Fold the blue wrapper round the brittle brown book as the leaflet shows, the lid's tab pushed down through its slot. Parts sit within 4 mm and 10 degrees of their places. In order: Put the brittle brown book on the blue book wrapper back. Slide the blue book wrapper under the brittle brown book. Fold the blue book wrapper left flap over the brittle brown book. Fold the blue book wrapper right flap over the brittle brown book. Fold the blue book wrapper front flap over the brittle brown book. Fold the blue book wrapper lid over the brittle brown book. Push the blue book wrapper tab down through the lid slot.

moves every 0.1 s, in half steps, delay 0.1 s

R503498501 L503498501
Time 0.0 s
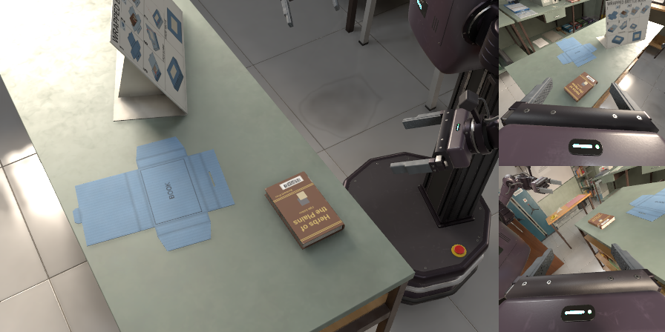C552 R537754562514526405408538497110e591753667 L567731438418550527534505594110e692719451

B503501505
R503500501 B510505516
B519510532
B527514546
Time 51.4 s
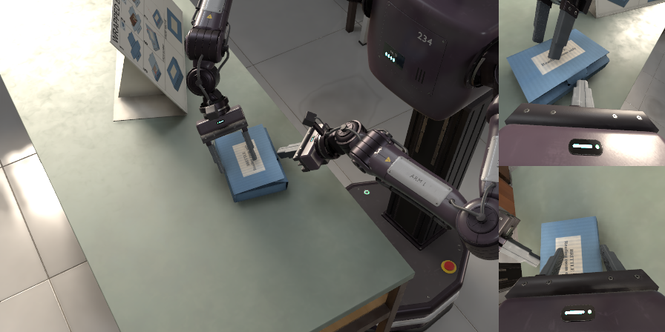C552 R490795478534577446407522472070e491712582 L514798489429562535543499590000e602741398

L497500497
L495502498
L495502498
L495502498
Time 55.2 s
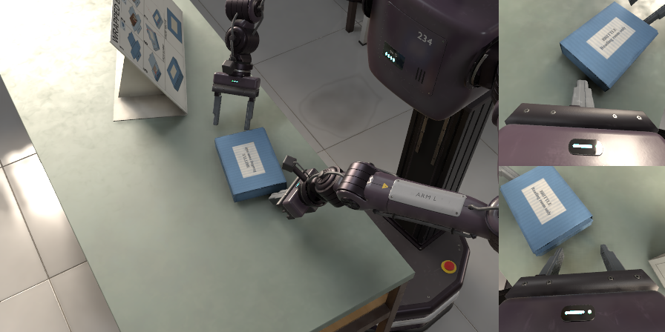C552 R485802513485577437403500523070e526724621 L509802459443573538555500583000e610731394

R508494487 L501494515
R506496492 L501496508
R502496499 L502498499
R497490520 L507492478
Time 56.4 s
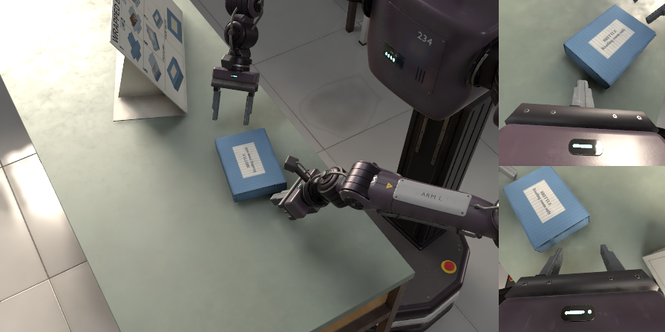C552 R484799516485576437403500523070e529724623 L510800456443573538555500583000e612730393

R504498501 L504498501
hold
R504498499
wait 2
R512466511 L516468497500500500540
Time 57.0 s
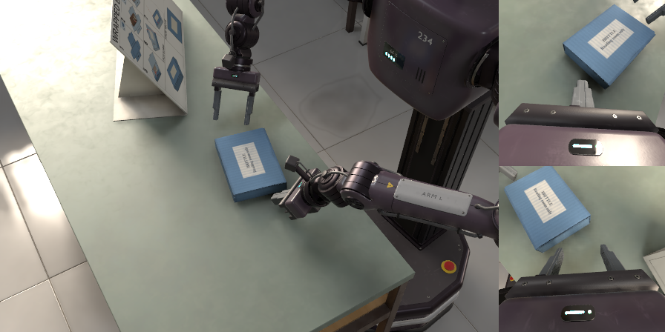C552 R484799516485576437403500523070e529724623 L510800456443573538555500583000e612730393

R523432522 L531434493500500500540
R531412527e558516520 L543412489500500500540
R533408528e554520515 L543408489500500500540
R528420526e541518509 L535420492500500500540
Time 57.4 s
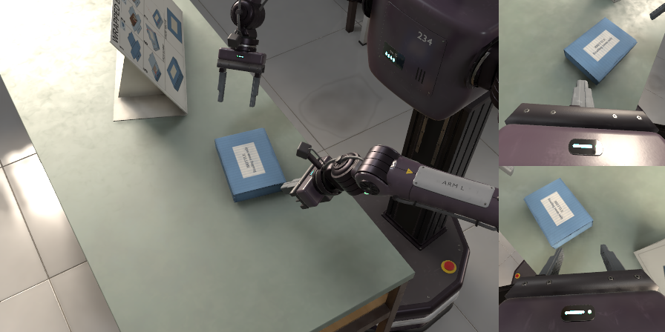C552 R490782522485576437403500523070e542727627 L518782454443573538555500583000e622722390

R520440520e525512504 L527440492500500500540
R510468511 L515468495500500500540
R505488502 L504488499500502500540
L500498500500502500540
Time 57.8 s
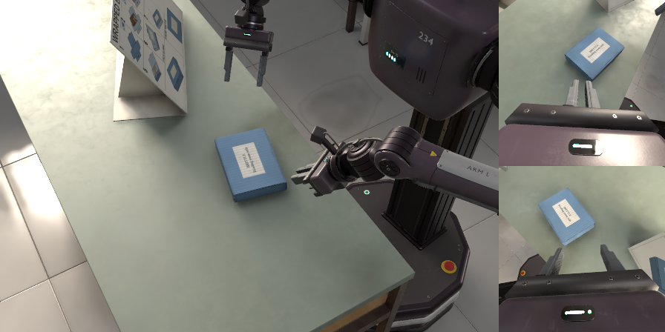C552 R492774525485576437403500523070e546729628 L521774453443573538555500583026e626718390

L503500501500500500540
L504500501500500500529
hold
hold
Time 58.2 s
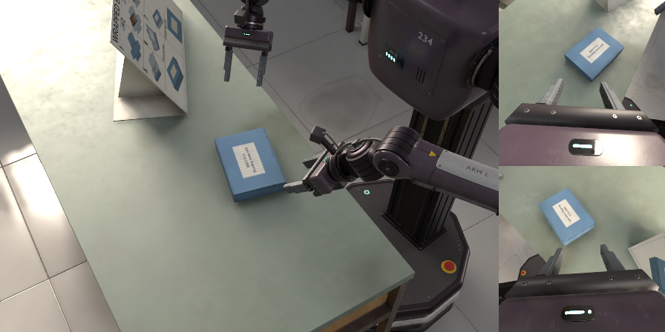C552 R492774525485576437403500523070e546729628 L521774453443573538556500583070e626718390

hold
hold
hold
hold
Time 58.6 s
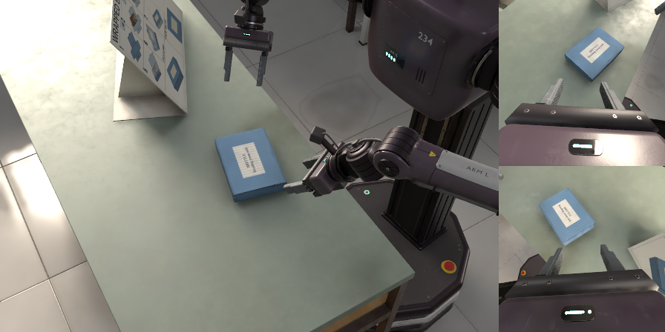C552 R492774525485576437403500523070e546729628 L521774453443573538556500583070e626718390

hold
hold
hold
hold
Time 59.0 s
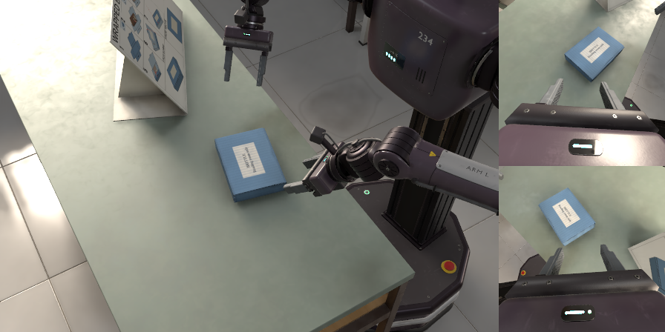C552 R492774525485576437403500523070e546729628 L521774453443573538556500583070e626718390

done
